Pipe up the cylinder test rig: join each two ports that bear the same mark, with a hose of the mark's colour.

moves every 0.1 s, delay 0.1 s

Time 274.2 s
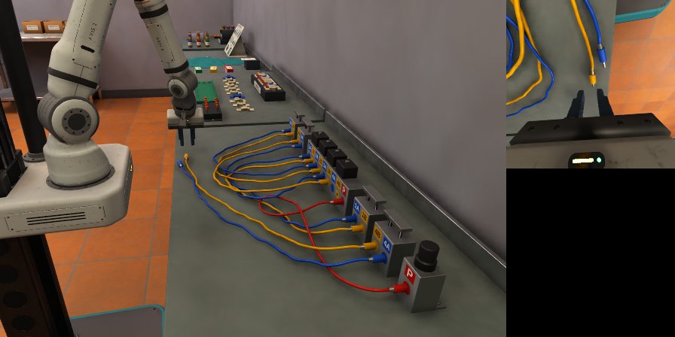C526 R447619541494594534402500482024e421480495

hold
hold
hold
hold
R500508499
R500516499
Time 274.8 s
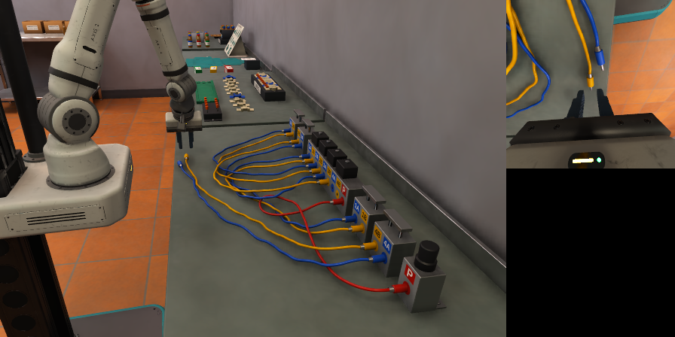C526 R446621541494594534402500482024e422481496

R500520499
R500519500
R500515500
R500511500
R500506500
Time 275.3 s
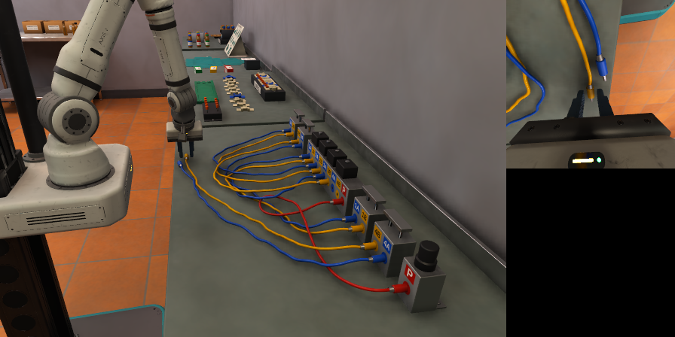C526 R446630541494594533402500482024e429486502

hold
hold
R500499500500500500476
hold
hold
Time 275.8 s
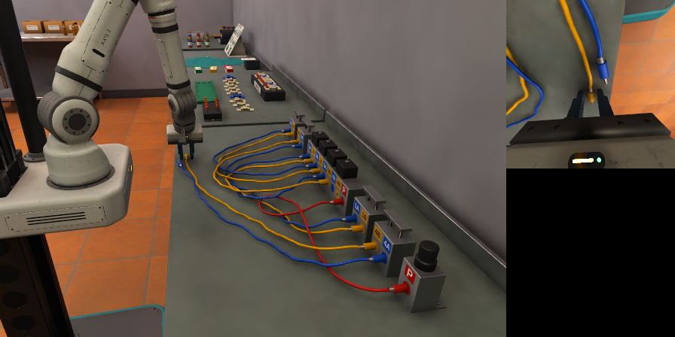C526 R446631541494594533402500482024e431487504

hold
hold
hold
hold
hold
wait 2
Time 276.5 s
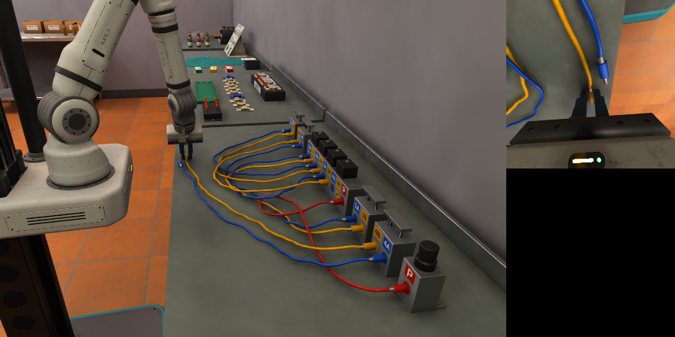C526 R446631541494594533402500482013e431487504

R500499499
R501492498
R503483497500502500500
R506471495500506500500
R508462493500510500500
R511455489500514500500
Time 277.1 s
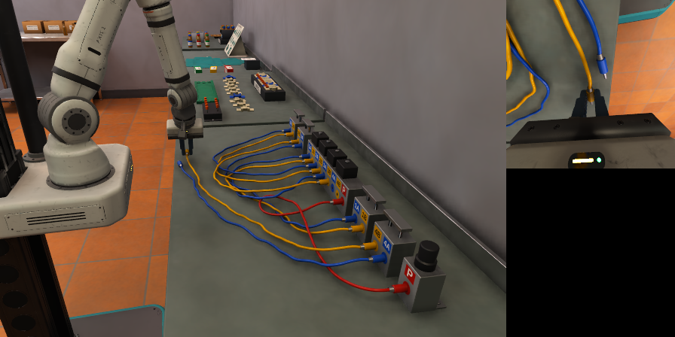C526 R447625539495594534401500485013e426483498

R515451485500518501500
R521452480499520501500
R526456476499520500500
R530463472499520500500
R534469469500520500500
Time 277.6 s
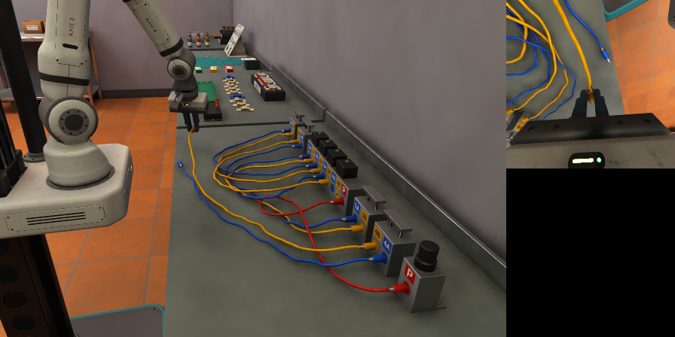C526 R456601531505594534401500515013e406473478

R537476466500520500500
R539482463499520500500
R540487462499520500500
R541492461499520500500
R542496461499520500500
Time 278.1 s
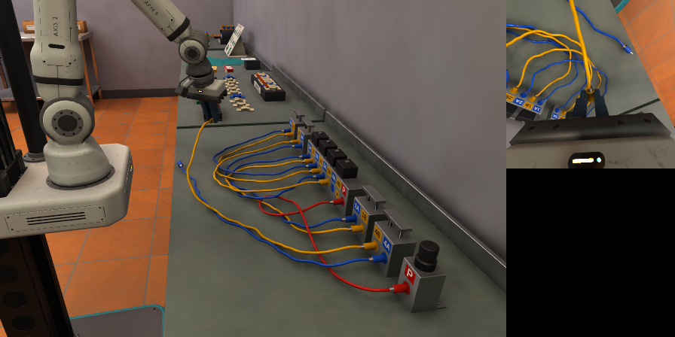C526 R475588513517594530413500549013e401471471

R542499461499520500500
R542501461500521500500
R542503461500521500500
R542506461500520500500
R542508461499520500500
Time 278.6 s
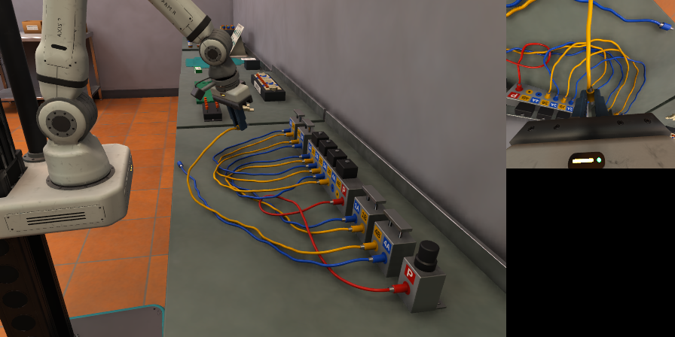C526 R496587493526594523436499577013e411473470

R542510462499520500500
R542513463499520499500
R541519465499520499500
R540525468500519500500
R537534474500516500500
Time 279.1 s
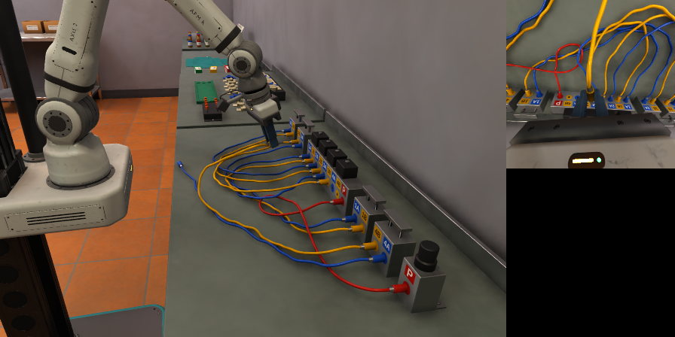C526 R518593474532594512466500594013e428478467

R534542480500512500500
R531545486499507499500
R530544490
R529538495
R529531500500500500500
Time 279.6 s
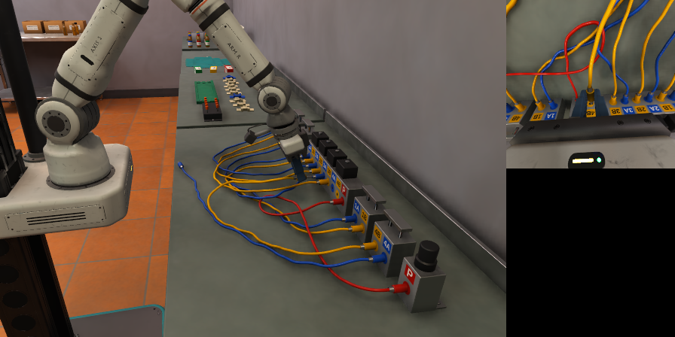C526 R535613464534594505484500599013e451491463

R526523503
R521516504
R516509503
R511504502
R506501501
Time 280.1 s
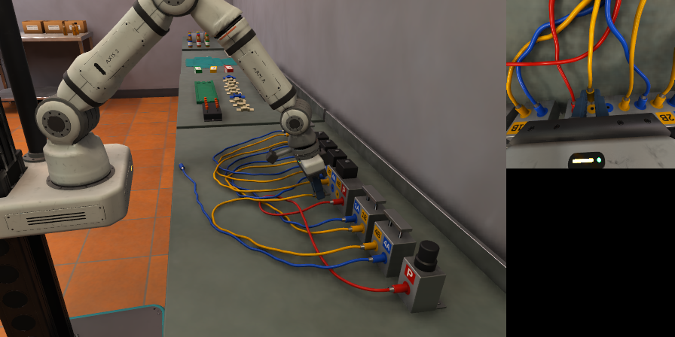C526 R548624464534594505484500599013e463502464

hold
hold
hold
hold
R503500500
R506500501
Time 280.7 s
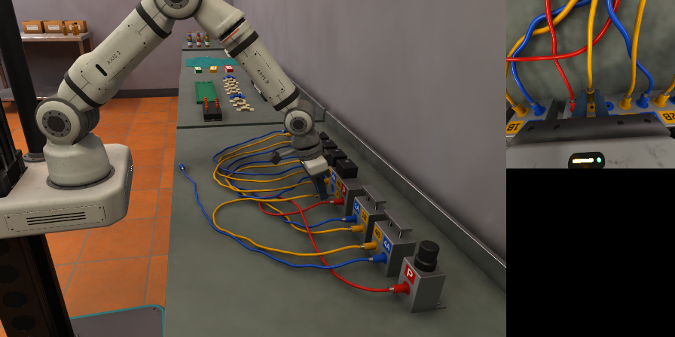C526 R549624465534594505484500599013e464503464

R509500501
R511499502
R511499502
R514500502
R514501502
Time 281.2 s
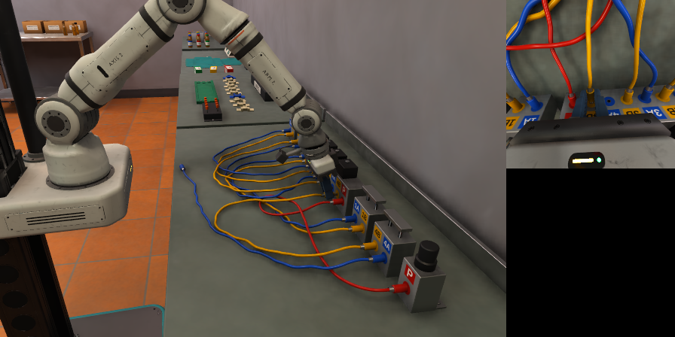C526 R554624465533594505484500599013e466505464

R515501503
R518501503
R521501503
R520501503
R519501503
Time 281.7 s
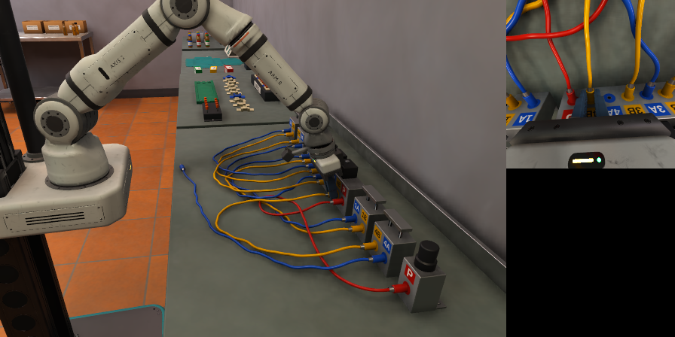C526 R556624466530595505484500599013e468508464

hold
hold
R512501502
R506501501
R502501500
R498500500
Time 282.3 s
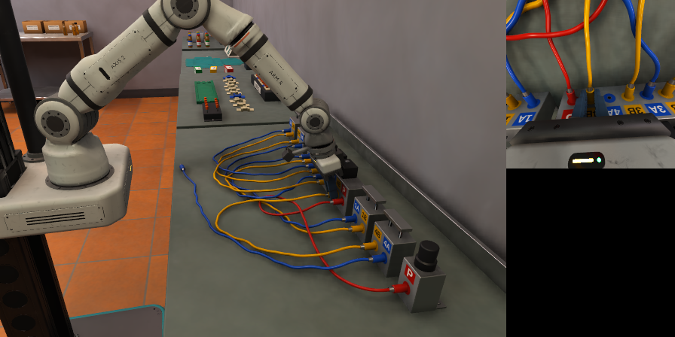C526 R556624466531595505484500599013e468508464

R498500500
hold
hold
R499499500500500500500
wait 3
R500499500
hold
hold
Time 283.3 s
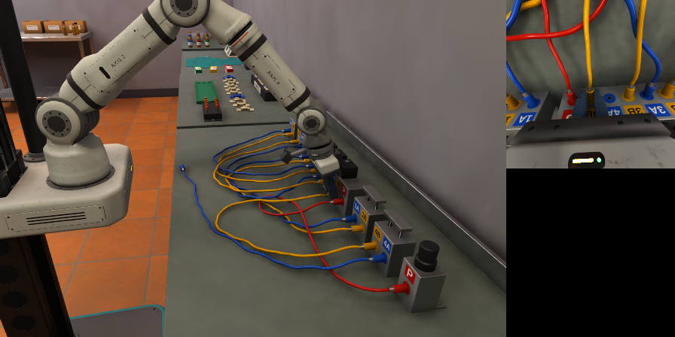C526 R556624466533594505484500599013e467507464

hold
R499499500500500500511
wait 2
R500500500
R499499500
R495492499
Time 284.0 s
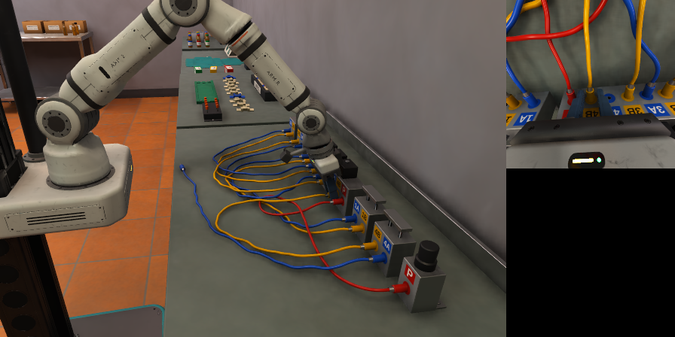C526 R556624466533594505484500599024e467507464

R490484499501499499500
R481477502501496499500
R473476506500492500500
R466481513500487500500
R462489517500482500500
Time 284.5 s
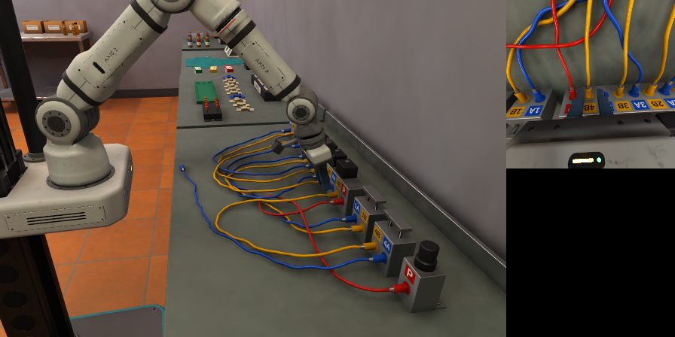C526 R549616466533594507479500598024e460499464

R459495520500480500500
R459498521500480501500
R459499522501480501500
R460500522501480500500
R459500521500480500500
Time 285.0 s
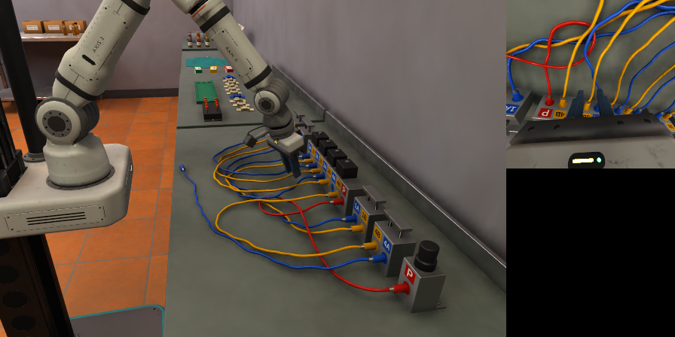C526 R528613476529594518448500585024e448489466

R459500522500480500500
R459499522500480500500
R459499521501480500500
R459499521501480501500
R459500521500480501500
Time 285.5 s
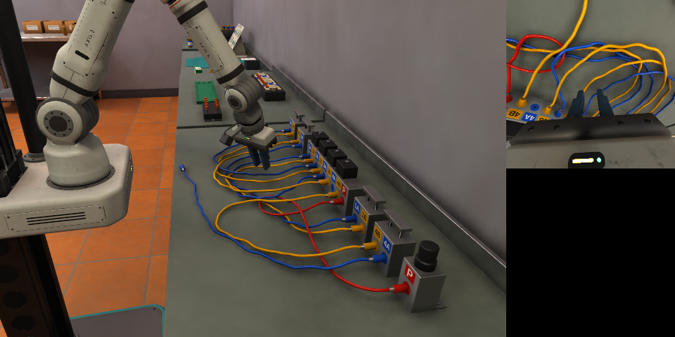C526 R507613487522594527421501562024e439483469

R460500522500480500500
R459500522500480500500
R459500521500480501500
R459499521500480501500
R459499521501480500500
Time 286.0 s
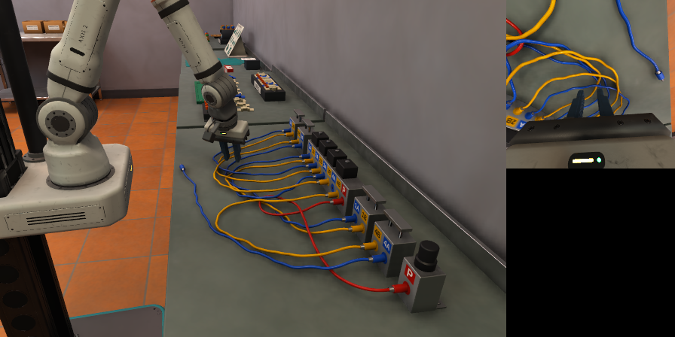C526 R486613498510594532405500530024e430479472

R460499521501480500500
R460500521500480500500
R460501521500480500500
R460502521500481501500
R462504519501482501500
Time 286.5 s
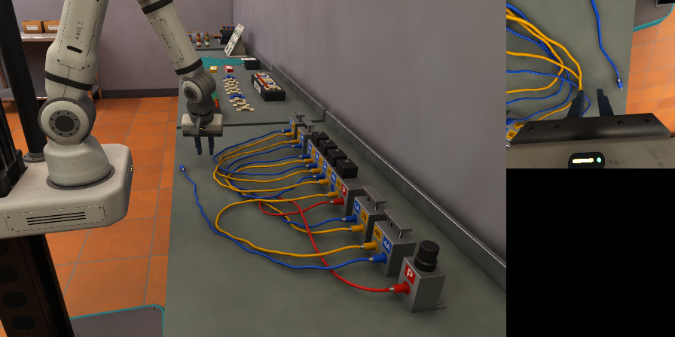C526 R465613509499594534400501495024e422476476

R467508517501484501500
R474509514500486500500
R486506508500492500500
hold
hold
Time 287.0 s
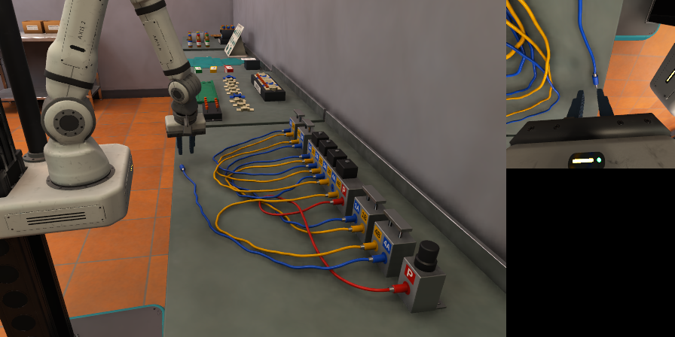C526 R450616517490594532405500469024e421477481

hold
hold
R500499500e496502498
Re491504496
Re485507493
